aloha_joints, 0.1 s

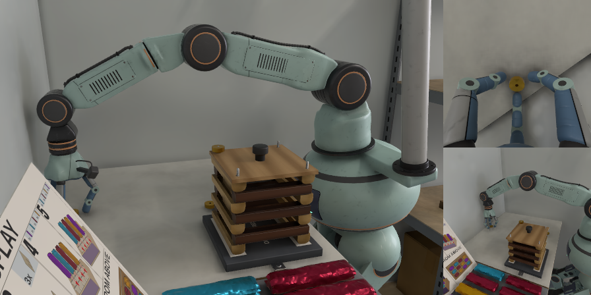R joints 2 60 48 0 64 -16, 652 -20 16, -1 0 -100, 97 24 -1, 44, tips 0 -30 146, 26 15 146, -26 15 146. Torso joints 248. Base. Camera 537 885 444, -26 -92 -31, -96 27 0
[0.029, 1.041, 0.843, 0.005, 1.110, -0.274, 0.31, 0.000, -0.030, 0.146, 0.026, 0.015, 0.146, -0.026, 0.015, 0.146, 0.248, 0.000, 0.000, 0.000]

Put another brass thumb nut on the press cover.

[0.029, 1.042, 0.844, 0.005, 1.109, -0.274, 0.24, 0.000, -0.021, 0.146, 0.019, 0.011, 0.147, -0.019, 0.011, 0.147, 0.248, 0.000, 0.000, 0.000]
